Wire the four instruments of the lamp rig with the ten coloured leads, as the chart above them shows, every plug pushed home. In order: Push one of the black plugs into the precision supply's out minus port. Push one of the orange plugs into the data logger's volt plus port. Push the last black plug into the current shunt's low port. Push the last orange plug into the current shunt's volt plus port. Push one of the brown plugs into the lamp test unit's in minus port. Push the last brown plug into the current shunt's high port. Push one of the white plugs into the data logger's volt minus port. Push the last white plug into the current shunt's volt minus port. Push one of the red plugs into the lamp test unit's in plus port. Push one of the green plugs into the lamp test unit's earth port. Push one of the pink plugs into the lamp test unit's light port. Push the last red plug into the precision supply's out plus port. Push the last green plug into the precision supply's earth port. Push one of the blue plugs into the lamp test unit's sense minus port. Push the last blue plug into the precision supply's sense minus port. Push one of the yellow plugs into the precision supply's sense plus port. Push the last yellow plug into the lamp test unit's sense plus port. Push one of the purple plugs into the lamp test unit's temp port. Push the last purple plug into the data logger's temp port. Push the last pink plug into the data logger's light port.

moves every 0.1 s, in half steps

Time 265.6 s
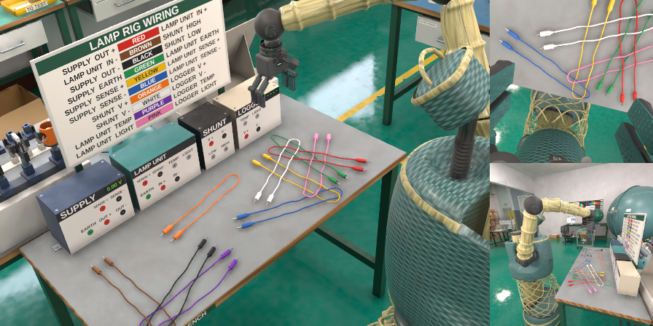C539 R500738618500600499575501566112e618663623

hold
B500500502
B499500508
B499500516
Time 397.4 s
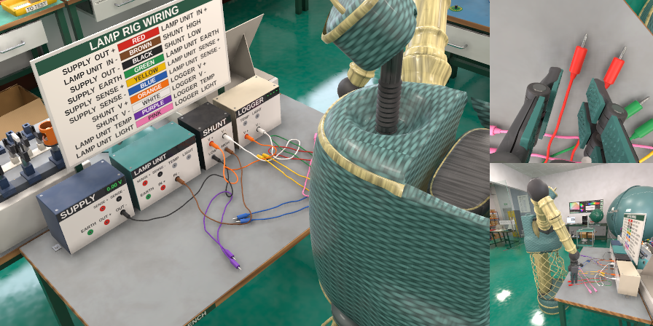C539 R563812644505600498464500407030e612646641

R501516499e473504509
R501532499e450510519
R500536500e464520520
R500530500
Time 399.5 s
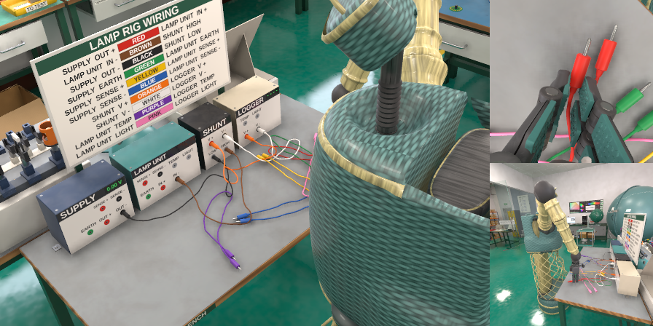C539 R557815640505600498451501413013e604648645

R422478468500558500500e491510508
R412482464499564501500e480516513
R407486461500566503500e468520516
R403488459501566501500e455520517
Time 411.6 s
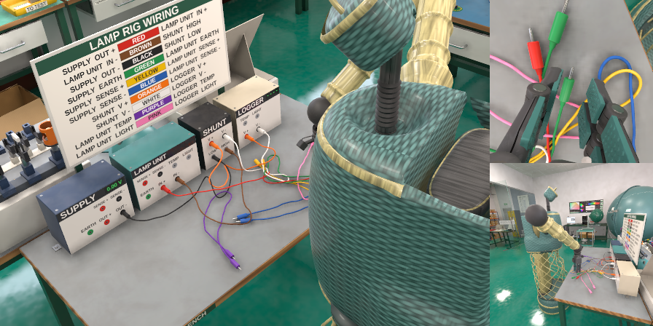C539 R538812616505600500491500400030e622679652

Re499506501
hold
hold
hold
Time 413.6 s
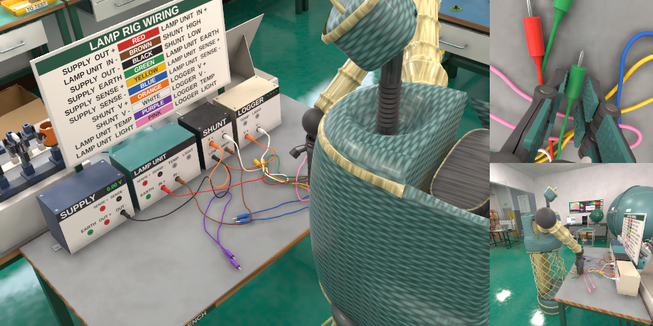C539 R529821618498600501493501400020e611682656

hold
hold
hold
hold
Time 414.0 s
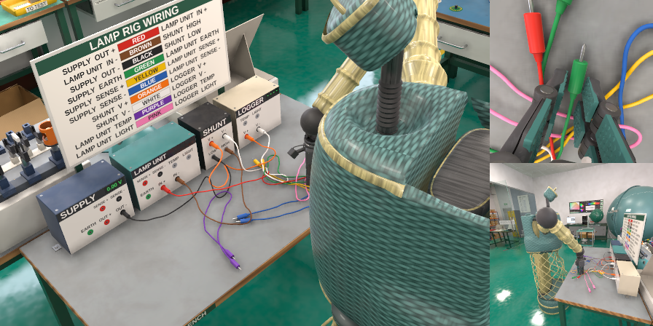C539 R528821618498600500493500400020e609682656

R499500499
R499496499
R499488499
R499482499499496499500e502490496
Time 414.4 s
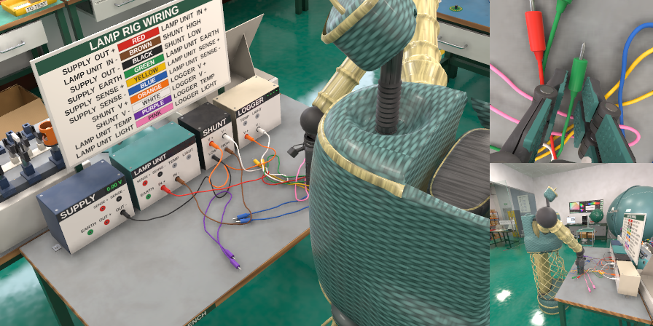C539 R528819618498600500494500400020e610682656

R493486498500486492500e464474503
R489498497499480487500e430470507
R490512495499486490500e442486507
R497516497e472504504
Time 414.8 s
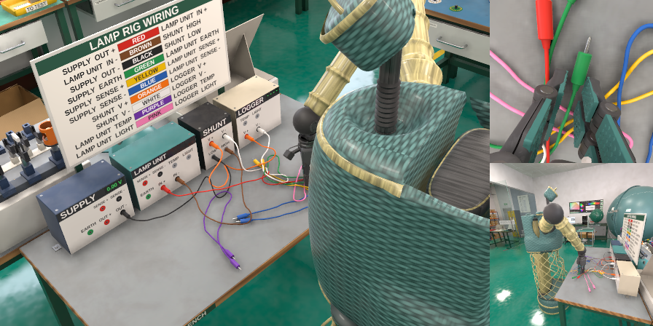C539 R526820617505600500504500400020e600677657

R503510500e490508501
hold
R501506499
hold
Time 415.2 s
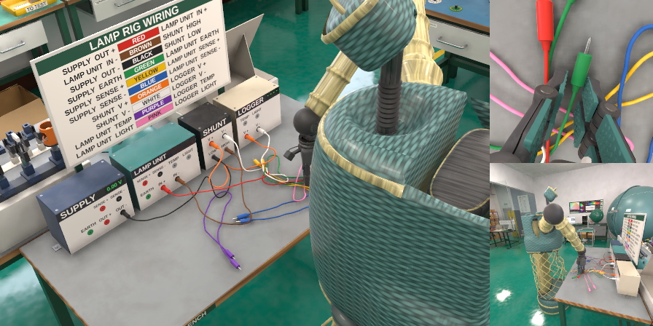C539 R526820617504600500504500400020e599678657

R501506499499502499490
R501506499499502499490
R501506499499500499491
R503504497499500499493
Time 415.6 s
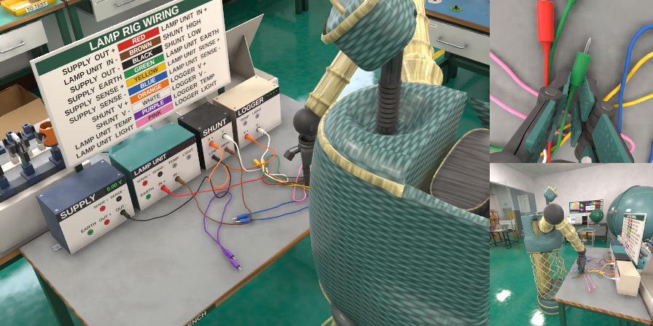C539 R526820618504600500504500400013e599678657

R503506497499500499493
R502506496499500499493
hold
hold
hold
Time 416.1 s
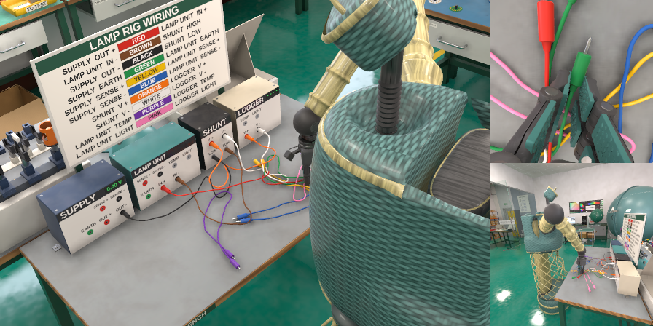C539 R526820618505600501503501400013e599678657

hold
hold
R492488494499502499500
R481472491499510499500e496486498
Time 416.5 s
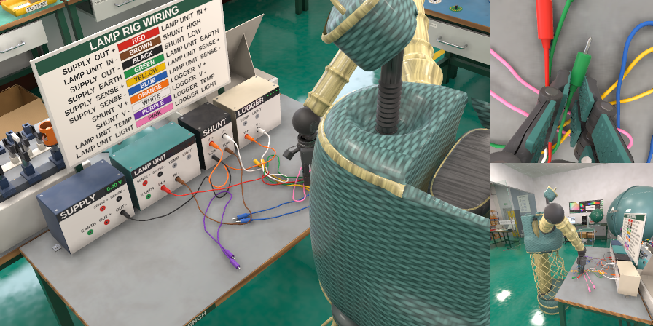C539 R525818617505600500502500400013e598677657

R465468486500530500500e486490499
R454472483500550500500e472496502
R441478481500564500500e452498504
R430484477499572499500e440502506
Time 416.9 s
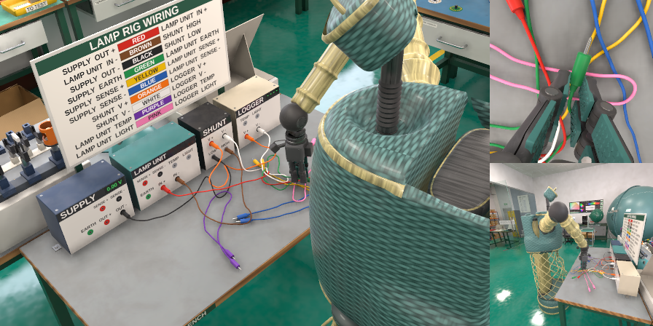C539 R514813613505600498463500407013e592675657

R425488474500574500500e430504504
R423490473500574500500e432504503
R425490474499574501500e438504500
R426494476499576501500e439504499
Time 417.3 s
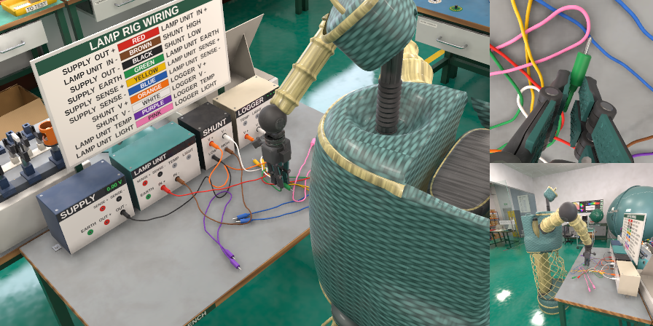C539 R498811608504600495420501441013e576676658

R429496476499576501500e439506496
R430494477499576501500e444504495
R430494477499576501500e446506495
R432494479500576503500e448506494
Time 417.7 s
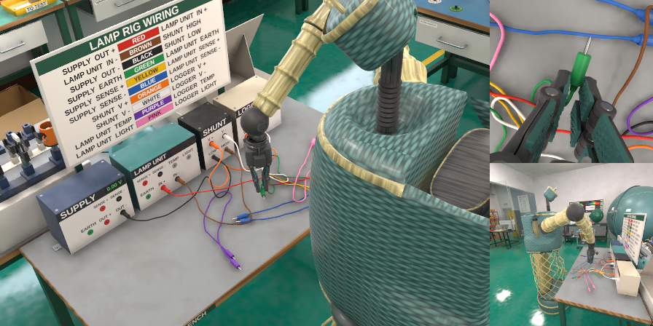C539 R483810603501600492400500494013e563676657

R433498477499576501500e447504492
R433496477499576501500e447504489
R433496477500576500500e447504489
R434498479501576501500e445504488
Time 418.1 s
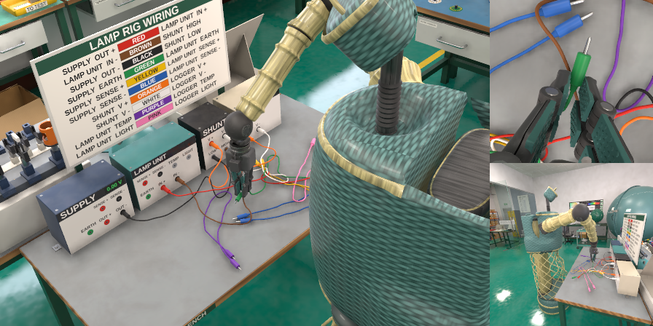C539 R468809598497600493413501549013e551677654

R434498479500576503500e441502483
R432498479500576503500e444498484
R433498477499576501500e441502481
R430498477500576503500e440504479
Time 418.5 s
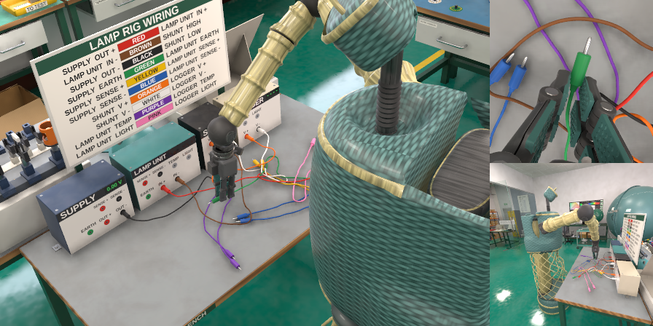C539 R454809594493600496453500588013e538678651

R429496476500576503500e437502476
R429498476500574503500e433506472
R426498476500574503500e433504469
R423500476500574503500e429506465
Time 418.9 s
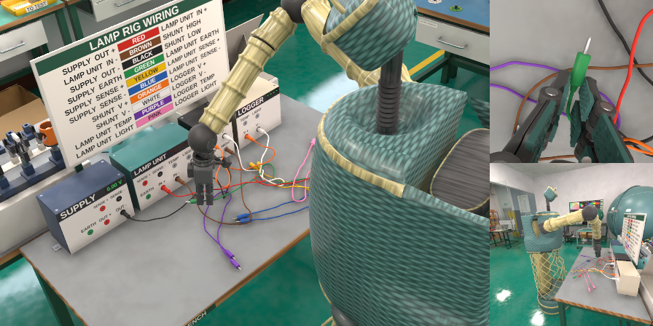C539 R438808589491600501507500600013e523678645

R422498474500576503500e428506460
R420500475501574501500e430506459
R420502478501572501500e431512457
R424504483500568503500e438510459
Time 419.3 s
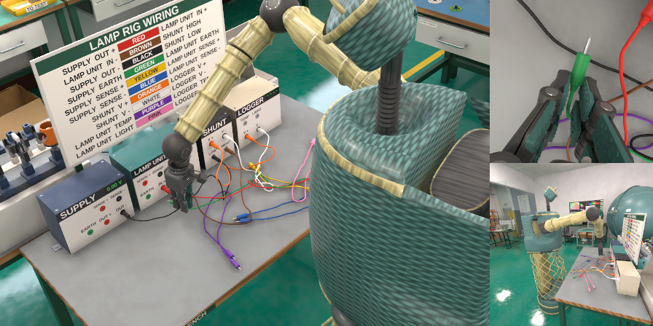C539 R421809584492600506558500581013e508680636

R432512492500550503500e445518464
R441514500501532501500e459520473
R457514507e475520485
R476512509501504501500e490514495
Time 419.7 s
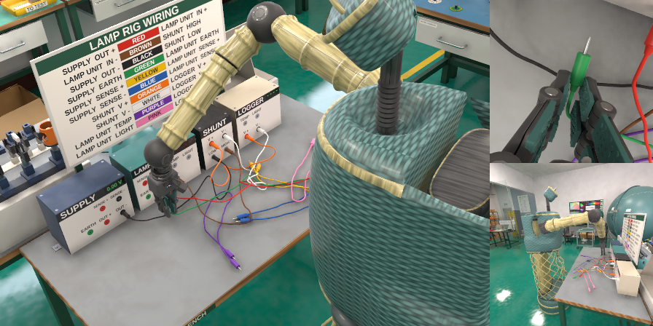C539 R410812585493599508573499568013e498685629

R490506507
hold
hold
hold
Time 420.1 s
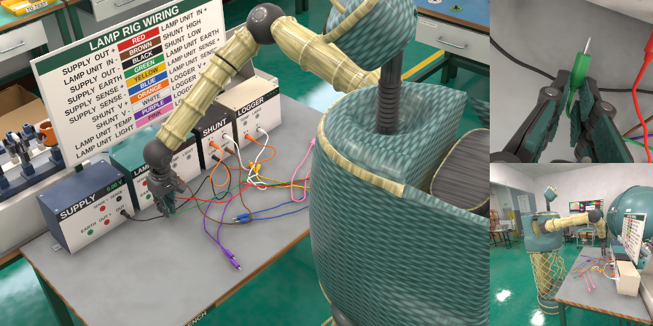C539 R409812585493599508573500568013e498685629

hold
hold
hold
hold
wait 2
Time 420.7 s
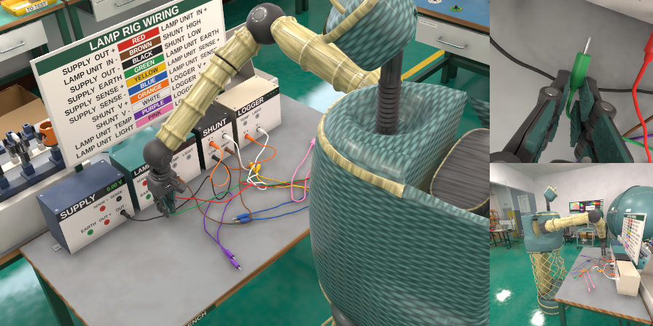C539 R409812585493599508573500568013e498685629

hold
hold
hold
hold
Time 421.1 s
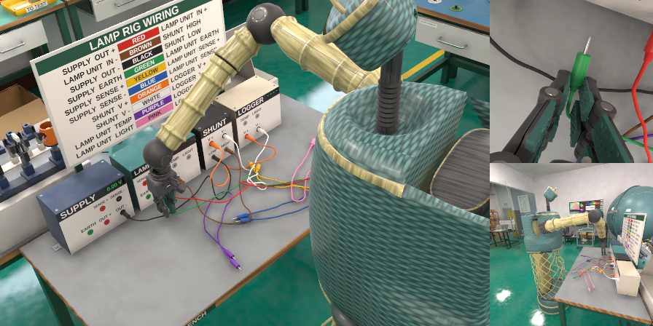C539 R409812585493599508573500568013e498685629

R485498514497502500500
R472496526496502498500
R472498529
R479500522
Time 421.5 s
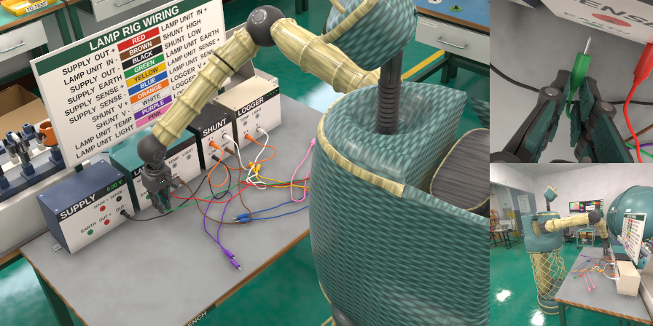C539 R405812590494600506574500567013e497687629

R484500515e499512501
R487498512
R484500515
R482498516
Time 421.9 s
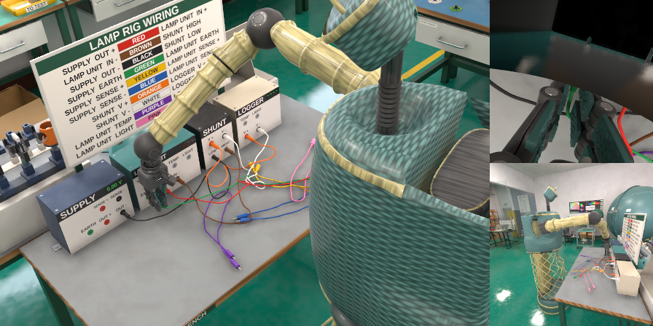C539 R402812593494600506574500568013e497689630

R484498518
R485498516
hold
R493500507
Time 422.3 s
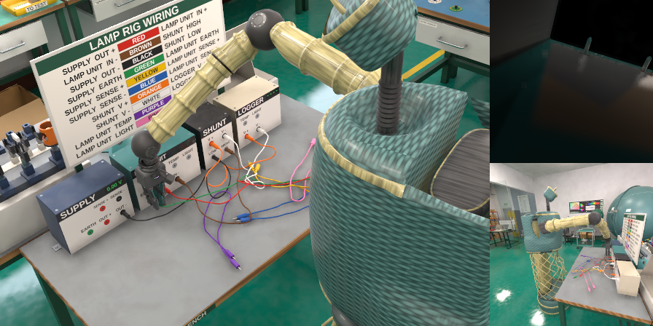C539 R400812594495600505574500568013e497690629

R496500504
hold
R497500503
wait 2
R499498501
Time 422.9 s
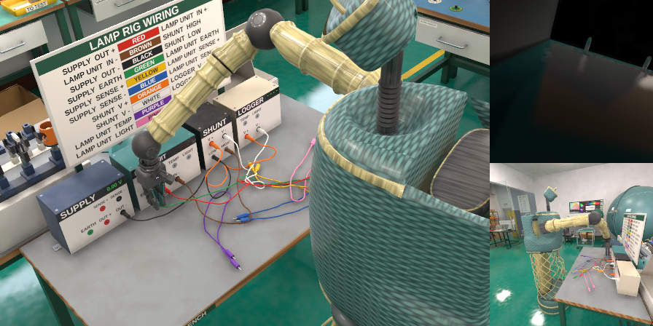C539 R400812594494600506574500568013e497690629

R501498499
hold
hold
R500498497500500500511
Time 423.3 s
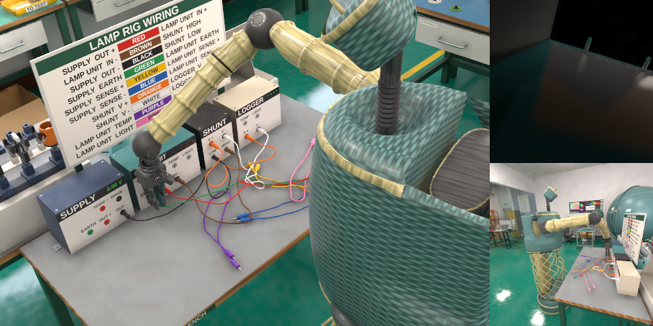C539 R401812594494600506574500568013e497689629

hold
hold
hold
hold
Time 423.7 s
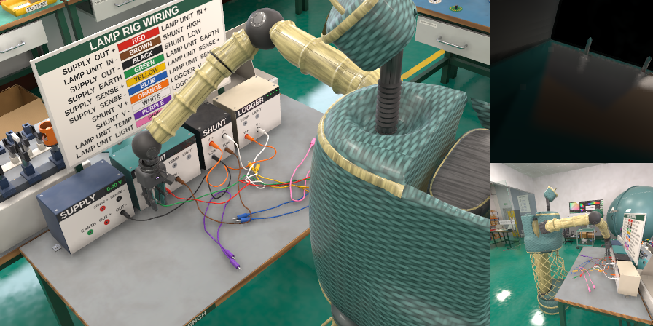C539 R400812594494600506573501568024e497689629

hold
hold
R508478500e510492507
R518456502500502500500e525474515
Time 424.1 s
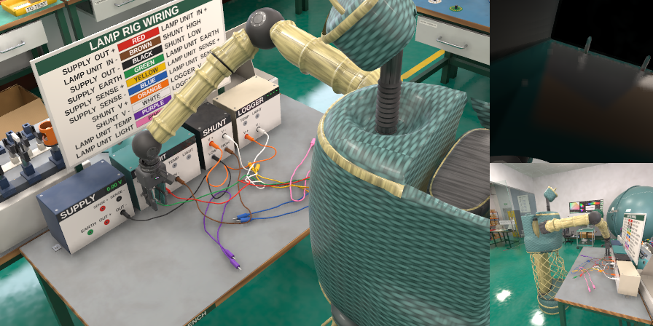C539 R401810594494600506573500568024e498688630

R540440514499508499500e540458523
R564440528497514497506e561450534
R584448545497522497500e579456544
R602462555496526496500e597462552
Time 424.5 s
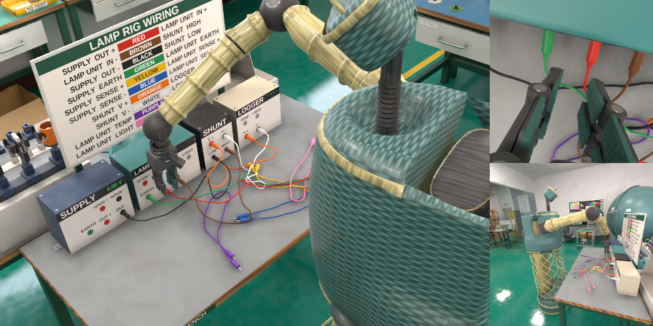C539 R413798600495600506580501560030e510678637

R611474561496526496500e603470552
R615484563496526496500e608476550
R615488563496528496500e611484547
R614492561493530495500e616490543
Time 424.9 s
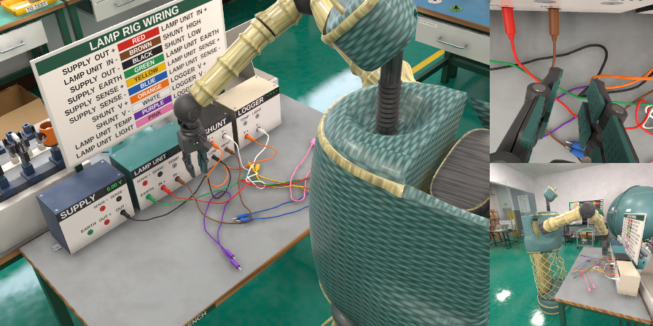C539 R437794613498600504590501543030e534673648

R612494563493530495500e616494537
R613496564494530497500e620500533
R613498564494532497500e625504529
R615500563494532497500e628510524
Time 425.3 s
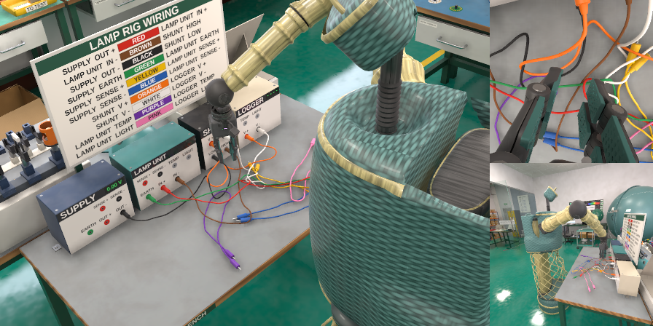C539 R461793626499600499598501522030e560673655

R615504563494532497500e631516518
R615506566494532497500e633522511
R612506566494530497500e636530506
R612508566494530497500e637536499
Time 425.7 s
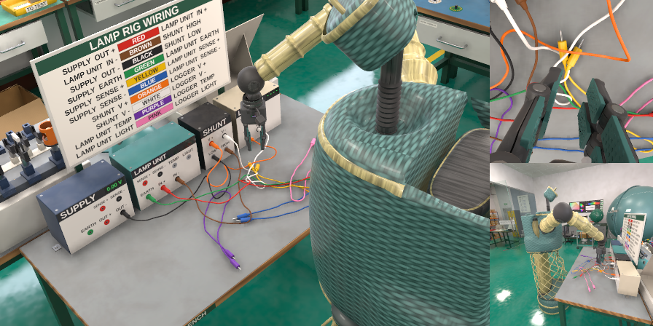C539 R485794640499600495600501499030e589677658

R613512564496530498500e636544492
R611514564496530498500e638550485
R612518566496528498500e634562477
R609522565496526498500e633572470
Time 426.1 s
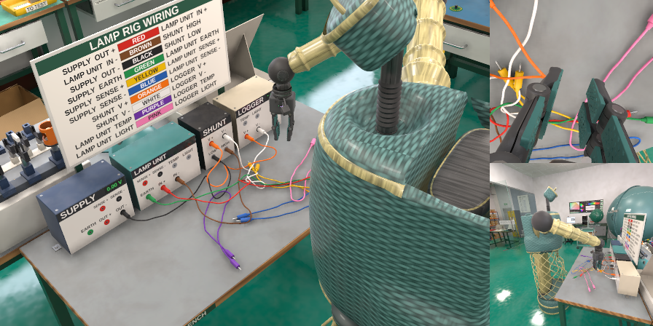C539 R509796654497600491597501478030e619689655

R606530562496526498500
R597540558497524500500
R575548543497516500500
R551552529499508499500
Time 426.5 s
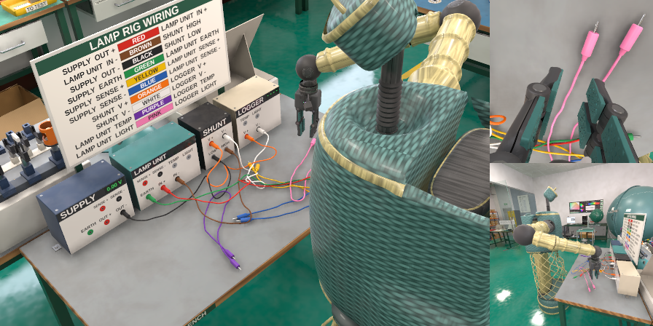C539 R529804665494599488593501462030e641704647

R526544517
R511530506
R503514500
hold
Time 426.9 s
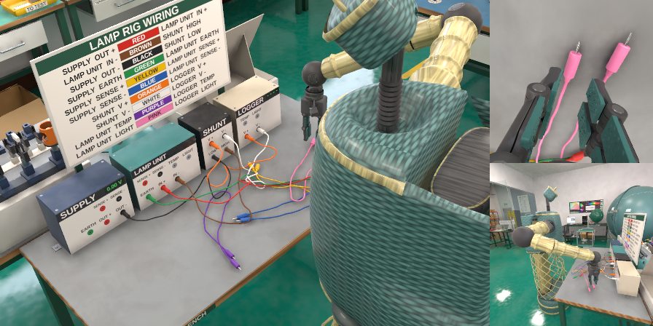C539 R533812668495599488592500461030e641705647

hold
hold
hold
R499500499
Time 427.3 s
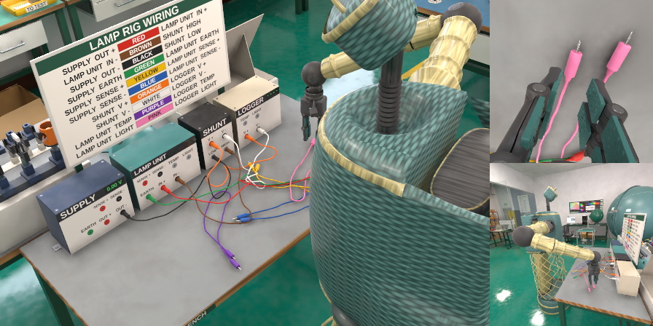C539 R532812668495599489592500461030e641705647

hold
hold
hold
hold
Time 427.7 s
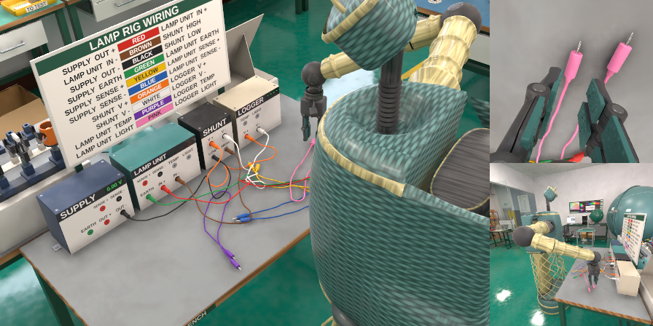C539 R532812668495599488592500461030e641705647

hold
R493512495
R487528495
R490532495
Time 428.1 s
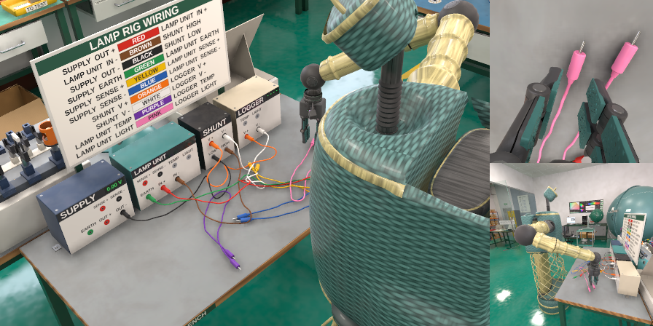C539 R531815667495599488592500461030e637703649

R496528496501500501500
R499518496
R499510496
hold
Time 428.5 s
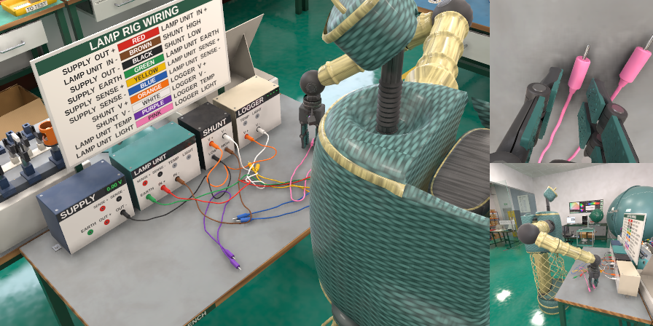C539 R531819667495599489592500461030e635702650

hold
R500498500500500500470
hold
hold
